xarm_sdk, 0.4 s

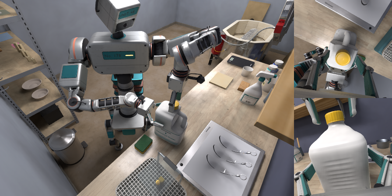R 531 292 155, 53 85 0, 85 -53 0, 144. L 540 306 272, 0 0 -100, 86 -51 0, 85. Camera 1057 151 824, -71 2 -70, 4 100 -1
right.set_servo_cartesian([531.0, 291.6, 154.9, 98.5, -89.8, 139.5])
right.set_gripper_position(850)
left.set_servo_cartesian([540.0, 305.7, 272.1, 179.9, 0.1, 59.5])
left.set_gripper_position(504)

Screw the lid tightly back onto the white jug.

right.set_servo_cartesian([518.0, 270.3, 154.9, 96.5, -89.8, 141.5])
left.set_servo_cartesian([520.4, 305.0, 330.7, 179.9, 0.1, 59.5])
